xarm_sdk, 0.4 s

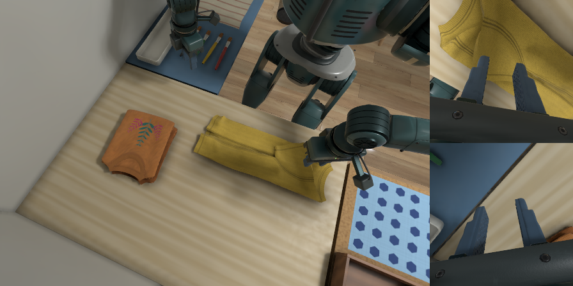R 297 -289 132, 0 0 -100, 34 94 0, 34. L 358 194 141, -1 0 -100, 65 -76 -1, 30. Base. Camera 659 84 684, -31 -22 -93, -61 79 1
right.set_servo_cartesian([297.4, -289.4, 132.0, -179.9, 0.0, 160.3])
right.set_gripper_position(265)
left.set_servo_cartesian([358.1, 193.7, 141.1, -179.4, 0.4, 40.4])
left.set_gripper_position(232)
base.move(0.0, 0.0, 0.0)

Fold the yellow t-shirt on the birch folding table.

left.set_servo_cartesian([367.1, 191.2, 127.5, -179.5, 0.4, 35.0])
left.set_gripper_position(325)
base.move(0.1, 0.1, 0.0)
